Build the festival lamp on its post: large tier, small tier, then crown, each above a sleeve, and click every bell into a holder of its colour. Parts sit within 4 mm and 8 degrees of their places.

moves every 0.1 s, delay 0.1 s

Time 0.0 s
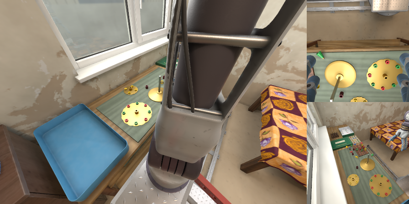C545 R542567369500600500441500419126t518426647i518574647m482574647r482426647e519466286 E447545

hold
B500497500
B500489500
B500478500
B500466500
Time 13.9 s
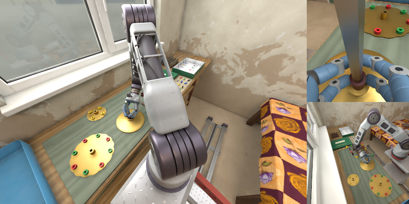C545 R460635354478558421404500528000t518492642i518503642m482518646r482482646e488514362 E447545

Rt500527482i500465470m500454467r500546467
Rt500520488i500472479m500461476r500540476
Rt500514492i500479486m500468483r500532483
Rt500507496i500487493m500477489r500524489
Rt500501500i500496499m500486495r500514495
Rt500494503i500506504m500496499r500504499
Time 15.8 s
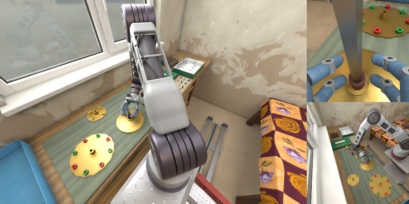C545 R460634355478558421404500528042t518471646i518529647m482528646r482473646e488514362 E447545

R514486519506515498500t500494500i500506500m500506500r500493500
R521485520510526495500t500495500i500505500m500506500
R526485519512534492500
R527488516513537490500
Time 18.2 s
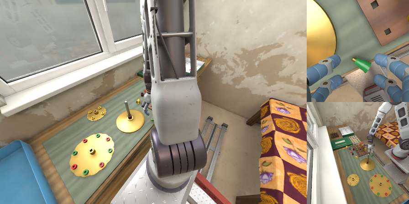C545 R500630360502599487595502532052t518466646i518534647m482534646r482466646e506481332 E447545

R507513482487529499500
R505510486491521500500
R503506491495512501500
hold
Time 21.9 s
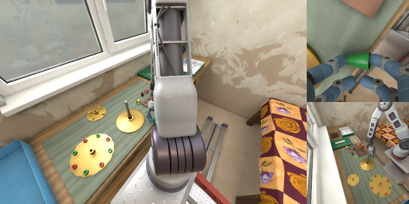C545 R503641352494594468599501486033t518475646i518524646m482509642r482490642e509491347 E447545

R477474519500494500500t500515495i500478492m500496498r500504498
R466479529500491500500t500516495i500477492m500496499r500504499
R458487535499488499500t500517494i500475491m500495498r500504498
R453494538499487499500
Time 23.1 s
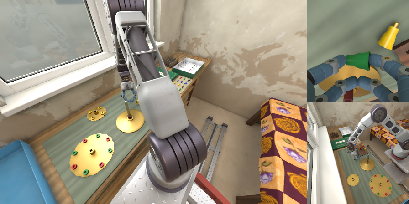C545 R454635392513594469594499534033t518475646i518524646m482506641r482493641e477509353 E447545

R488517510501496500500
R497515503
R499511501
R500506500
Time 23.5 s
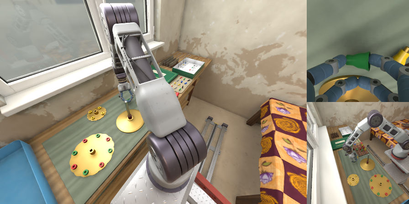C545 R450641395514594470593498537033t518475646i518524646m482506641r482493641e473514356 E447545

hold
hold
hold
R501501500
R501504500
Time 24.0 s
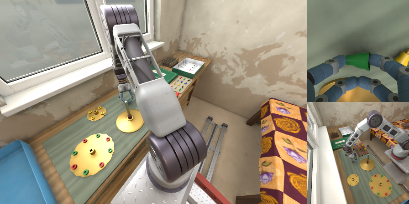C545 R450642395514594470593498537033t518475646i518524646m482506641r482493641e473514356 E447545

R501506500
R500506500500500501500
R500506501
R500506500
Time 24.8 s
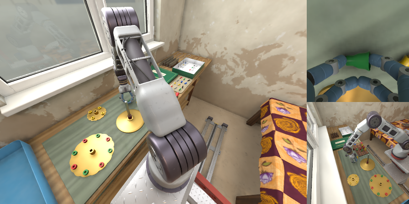C545 R451644395513595470593499537033t518476646i518524646m482506641r482493641e473516357 E447545

hold
R500500500
hold
Rt500509497i500486496m500498499r500502499
R500499500t500501500i500498500m500499500r500501500
Rt500499500i500501500m500501500r500499500
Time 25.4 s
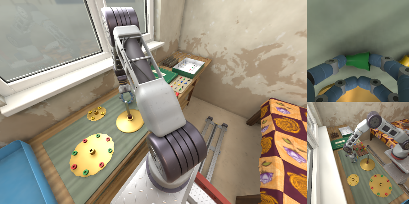C545 R451644395513595470593499537034t518475646i518524647m482506641r482493641e473516357 E447545

hold
Rt500499500i500501500m500501500r500499500
Ri500501500m500502500r500498500
Rt500496500i500504500m500504501r500496501
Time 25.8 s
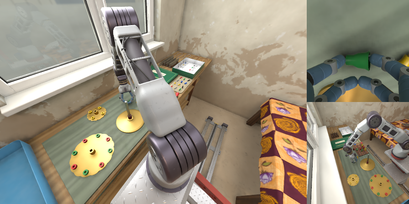C545 R451644395513595470593499537037t518473647i518526647m482508641r482492641e473516357 E447545

Rt500491500i500508500m500516504r500484504
Rt500489500i500508500m500522505r500479505
Rt500494500i500505500m500520504r500480504
Rt500499500m500513502r500487502
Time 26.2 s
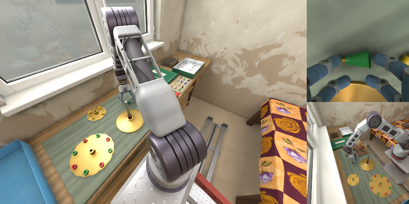C545 R451644395513595470593499537054t518463647i518534647m482526646r482473646e473516357 E447545

Rt500502500m500507501
Rt500502500r500497501
hold
Rr500499500
R500496500m500501500
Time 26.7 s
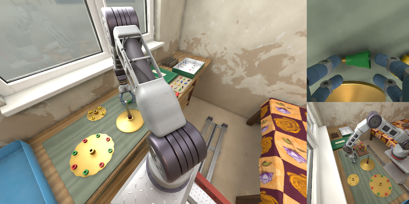C545 R451644395513595470593499537052t518465647i518534647m482533647r482467647e473516357 E447545

R500488500
R498476497500498501500
R494465491500494504500
R486466481499488509500
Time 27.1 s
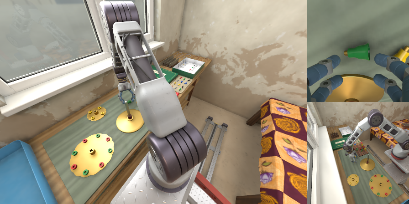C545 R450635393512595471591501541052t518465647i518534647m482534647r482467646e475509353 E447545

R478478469498481513500
R471491461498476516500
R469498458499474518500
R470502460499473518500t500503500i500497500m500497500r500503500
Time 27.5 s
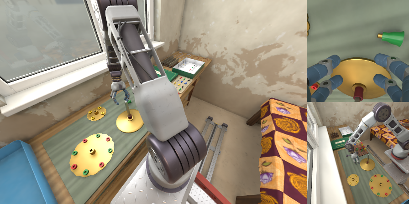C545 R440629381503596471576517563052t518465647i518534647m482534647r482467646e474502346 E447545

R472504461500473518500t500505500i500495500m500495500r500505500
R475505461501473517500t500505500i500495500
R479505459503472517500t500502500i500497500m500498500r500502500
R482506457504472516500t500507498i500490498m500490498r500509498
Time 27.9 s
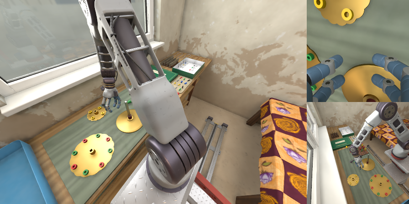C545 R428631362490595470535532588043t518470647i518530647m482529647r482471646e470496336 E447545

R485504456505472515500t500501500i500499500m500499500r500501500
R487504455505471514500t500507499i500491498m500491498r500509498
R489504454506471513500t500498501i500503501m500503501r500497501
R491504452507470512500
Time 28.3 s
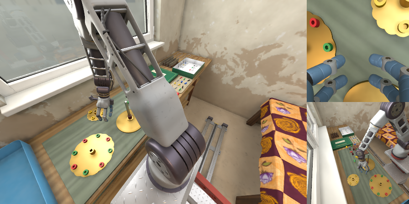C545 R423633346483594471497528596033t518475646i518524646m482524646r482476645e468493330 E447545

R493504450508469511500
R495503449509469510500
R498503448509469508500i500501500
R499502449509469507500
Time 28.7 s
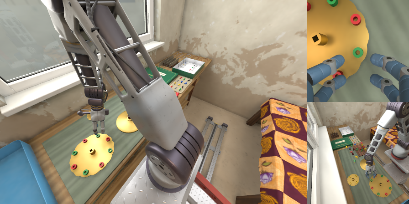C545 R420635323481595476449512585040t518472647i518527647m482528647r482472646e463488316 E447545

R499502450508470505500
R499502457506475504500
R500501468504482502500
R500501481502489501500
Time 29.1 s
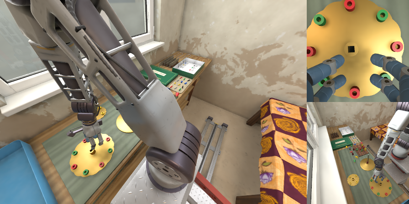C545 R420635307483596478423501564040t518472647i518528647m482528647r482472646e460487307 E447545

R500500491
hold
hold
hold
R498504500
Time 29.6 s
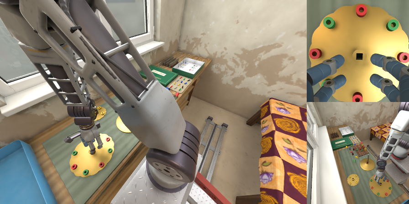C545 R421635304484596478419500559040t518472647i518528647m482528647r482472646e459486304 E447545

R496509500499499501500
R496516500
R498520500t500502500i500498500m500498500r500501500
R499519500t500505500i500494500m500495500r500505500
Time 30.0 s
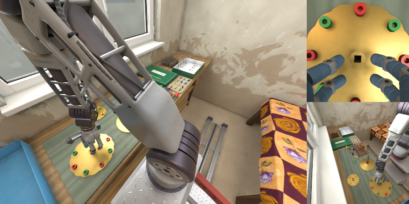C545 R419641303484596477419500559040t518472647i518528647m482527647r482472646e454491306 E447545

R500513500t500509500i500491500m500491500r500508500
Rt500511500i500489500m500489500r500511500
R500502500t500504499i500493498m500494498r500506499
Rt500517493i500475489m500476490r500524490
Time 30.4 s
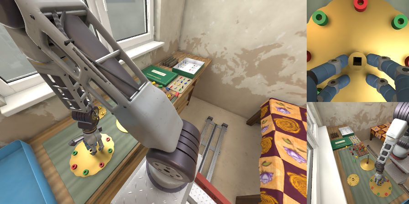C545 R419645303483596477419500559024t518480647i518520647m482518646r482481646e452493307 E447545

Rt500531483i500456472m500460474r500540475
Rt500532482i500456471m500462475r500538475
Rt500528486i500461478m500478487r500522487
Rt500521491i500470486m500486494r500514494
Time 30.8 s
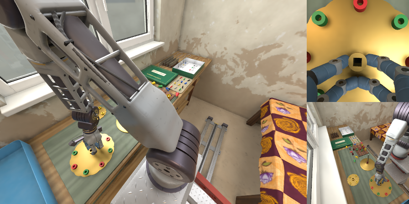C545 R419645303484596477419500559021t518482646i518518646m482504640r482495640e451493307 E447545

Rm500487494r500513494
R500499500t501522491i500469485m500485493r500515493
Ri500467484m500484491r500516491
R500498500t500524489i500466483m500482490r500518490
R499493501t500525488i500465482m500481489r500519489
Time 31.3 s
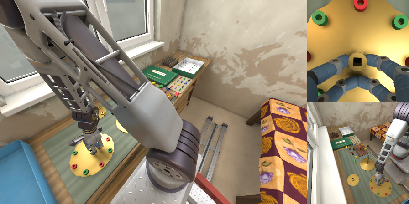C545 R419645303484596477419500559021t519481646i518518646m482505641r482494641e452493307 E447545

R499485502t500526488i500464481m500480489r500520489
R500472502500499502500i500463480m500479488r500521488
R501460502500498503500t500529486i500460477m500477485r500524485
R503452504500497505500t500532483i500455472m500472481r500528481
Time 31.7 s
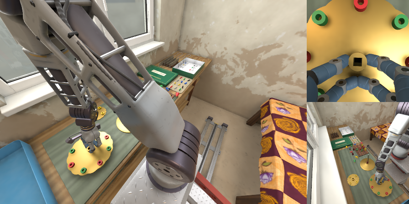C545 R419637304482596477418498558021t519482646i518518646m482504641r482494641e456489305 E447545

R506449508500496507500t500535479i500452466m500468476r500532476
R511449513500496507500t500538476i500448461m500465471r500536472
R515452518500496507500t500539474i500447458m500464469r500537469
R519457524500497505500i500447459
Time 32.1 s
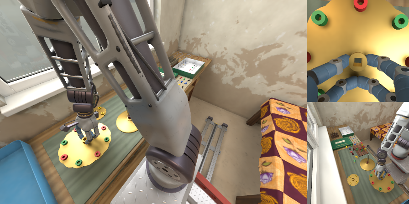C545 R423614309474594476416490553020t519483646i518518646m482504641r482495641e481474299 E447545

R523460528500498504500r500537470
R525464532501498502500
R528468534
R529472536501499499500
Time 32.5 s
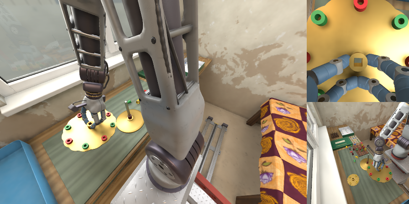C545 R431600320471593476415486550020t519483645i518519646m482504641r482495641e494470296 E447545

R530474537501499498500
R531477538502499496500
R532479539502500495500
R532483540501501494500
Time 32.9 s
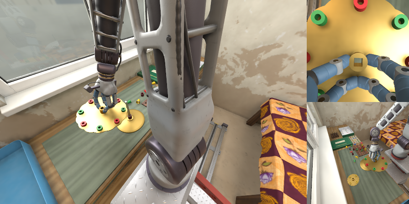C545 R444590335474594478414488549020t519483645i518519646m482504641r482495641e503468294 E447545

R532487541500501494500
R531494539499502493500
R529500536498503493500
R521504527498502495500
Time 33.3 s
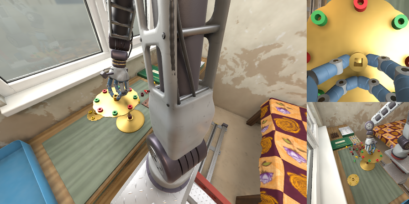C545 R459586353483596478415497552020t519483645i518519646m482504641r482495641e505468300 E447545

R513504518499501497500t499538476i501447458
R506502508499501498500
hold
hold
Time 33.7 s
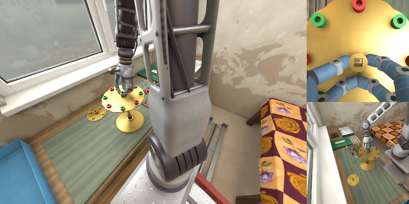C545 R463587358485596476415500553020t517483645i518519646m482504641r482495641e504470305 E447545

hold
R500507500500501500500
R501514501500502500500
R502517501500503500500
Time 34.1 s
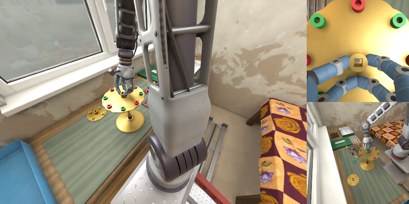C545 R463590358485596476416500554020t517483645i518519646m482504641r482495641e503470306 E447545

R502515501500503500500
R501513500
R500511500
R500510500
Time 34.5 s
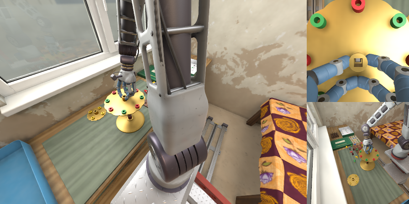C545 R463596358485596477418500557020t517483645i518519646m482504641r482495641e502471309 E447545

R500510500
R500508500
R500505500
hold
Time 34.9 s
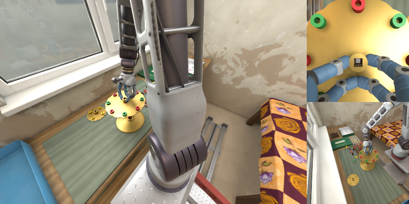C545 R463599358485596477417500556020t517483645i518519646m482504641r482495641e501472312 E447545

hold
hold
R500510501
R499522502
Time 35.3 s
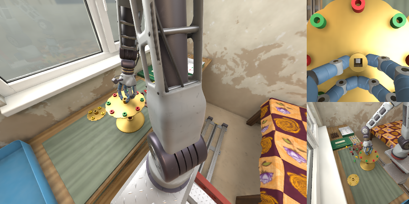C545 R463601358485596477417500556020t517483645i518519646m482504641r482495641e500473313 E447545

R499535502
R499541501
R499544501
R500542501
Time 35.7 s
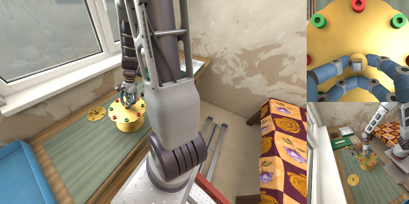C545 R463614358485596477417501556020t517483645i518518646m482504641r482495641e497477321 E447545

R500537501
R499530501
R499520501
R499512501
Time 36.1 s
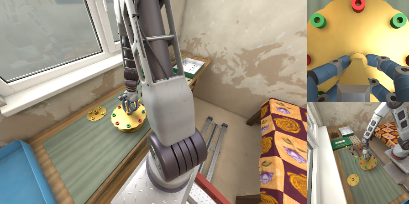C545 R463629358485596477417501556020t517483645i518518646m482504641r482495641e491485333 E447545

R500506501
hold
hold
R499500501t501530484i499456472m500471479r500530479
R499499501t500511496i500483494m500489494r500511494
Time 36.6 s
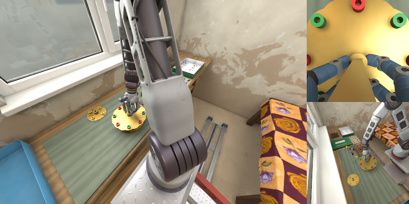C545 R463631358484596477417500556020t517483645i518518646m482504641r482495641e490486335 E447545

Rt500499500i500500501m500499500r500501500
Rm500501500r500499500
Ri500501500
Rt500501499m500500499r500500499
Rt500499499i500503499m500501499r500499499
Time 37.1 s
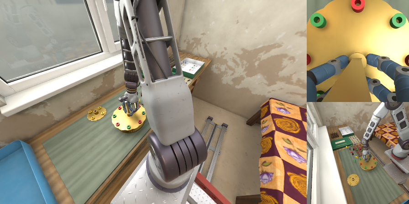C545 R463630358484596477417500556026t517479646i518520647m482506642r482492642e490486334 E447545

Rt500494500i500507500m500510502r500490502
Rt501490500i500509500m500517504r500484504
Ri500506500m500518504r500484504
Rt501497501m500513503r500488503
R500499501t500501500m500508501
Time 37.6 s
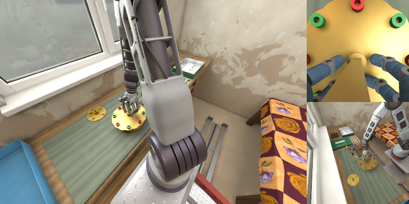C545 R463630359485596477417500557041t518470646i518528646m482520645r482479645e490486334 E447545

R501492502t500503501m500504501r500496501
R503484507501498500500
R505478520502490500500
R506477535503480499500
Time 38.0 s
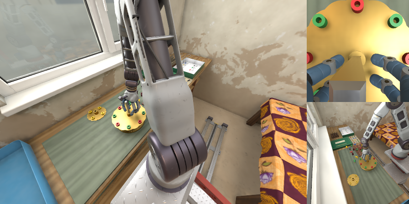C545 R463627360485596477417500556040t518472647i518528646m482527646r482473646e492484332 E447545

R507480546504472498500
R507485550505467498500
R506491550506465498500
R505494548506464499500
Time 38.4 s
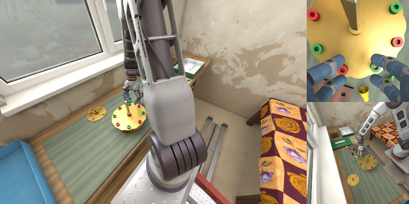C545 R467618379496598479401499517040t518472647i518528646m482528646r482472647e493486336 E447545

R504497547506464500500
R505501545506463501500
R505506543506463502500
R505511542506463503500
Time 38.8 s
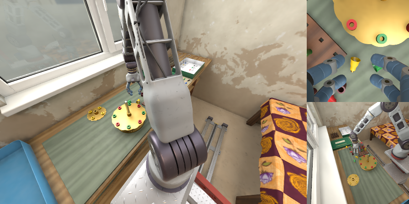C545 R469618398504599488406499466040t518472647i518528646m482528646r482472647e491492343 E447545

R505517541506464504500
R506523539505465504500
R507529536504468504500
R506531531504472503500
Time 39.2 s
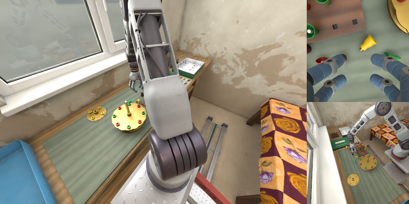C545 R471625415503600496434499425040t518472647i518528646m482528646r482472647e492501353 E447545

R504526522503480503500
R503519514502488502500
R502510507501494501500
hold
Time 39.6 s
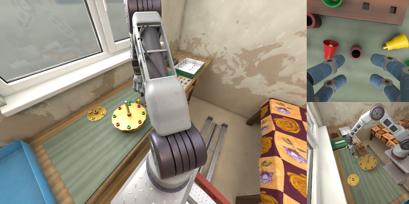C545 R472635424500600499455499411040t518472647i518528646m482528646r482472647e492507359 E447545

hold
hold
R499505499
R499510499
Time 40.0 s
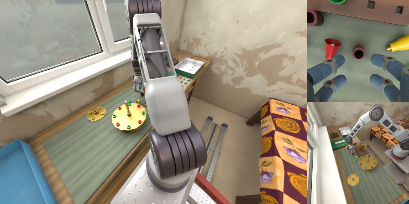C545 R472636424500600500456500410040t518472647i518528646m482528646r482472647e492508359 E447545

R500518499
R500521498t500503499i500499500m500499500r500502500
R500519499t500506499i500495500m500495500r500505500
R500512499t500509500i500492500m500492500r500508500
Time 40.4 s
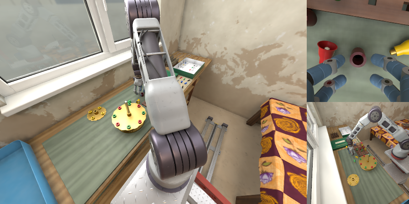C545 R472643423500600500456500410036t518475646i518527646m482526646r482474647e491512362 E447545

R500506500t500511500i500489500m500489500r500511500
Rt500500501i500498500m500499500r500502500
Rt500510496i500484494m500484494r500517494
Rt500525487i500464481m500465481r500535481
